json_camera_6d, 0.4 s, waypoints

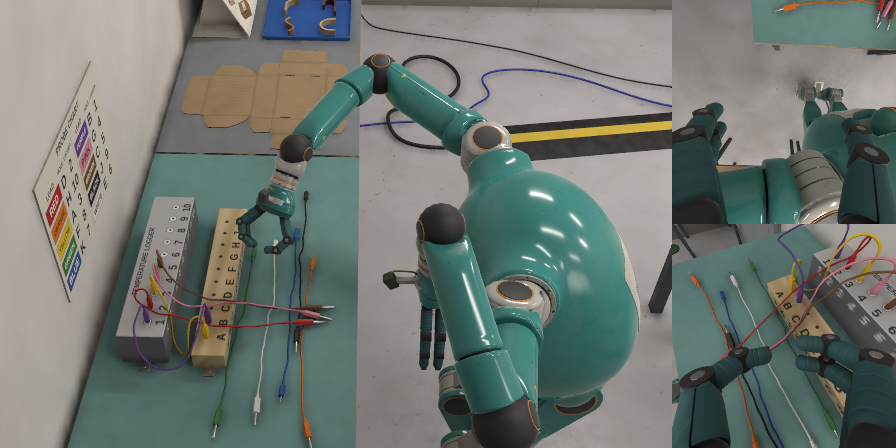R -170 58 1826, -36 93 3, -89 -35 30, 23, tips 0 -21 130, 12 20 131, -12 19 131. L 159 174 1418, 0 72 69, 4 -69 72, 126, tips 0 75 145, 12 -74 147, -12 -74 147. Base. Camera 1449, 0 -73 -69
{"right": {"position": [-0.170, 0.058, 1.826], "rotation": [-0.291, -0.081, -0.953, -0.888, -0.348, 0.300], "gripper": 0.023, "thumb": [0.000, -0.021, 0.130], "index": [0.012, 0.020, 0.131], "middle": [-0.012, 0.019, 0.131]}, "left": {"position": [0.159, 0.174, 1.418], "rotation": [-0.999, -0.027, 0.030, 0.040, -0.689, 0.724], "gripper": 0.126, "thumb": [0.000, 0.075, 0.145], "index": [0.012, -0.074, 0.147], "middle": [-0.012, -0.074, 0.147]}, "base": [0.000, 0.000, 0.000]}

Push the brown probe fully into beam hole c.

{"right": {"position": [-0.079, 0.084, 1.821], "rotation": [-0.099, 0.417, -0.903, -0.989, -0.142, 0.043], "gripper": 0.024, "thumb": [0.000, -0.022, 0.130], "index": [0.012, 0.020, 0.131], "middle": [-0.012, 0.020, 0.131]}, "left": {"position": [0.159, 0.175, 1.419], "rotation": [-0.999, -0.029, 0.027, 0.040, -0.686, 0.727], "gripper": 0.126, "thumb": [0.000, 0.075, 0.145], "index": [0.012, -0.074, 0.147], "middle": [-0.012, -0.074, 0.147]}, "base": [0.000, 0.000, 0.000]}
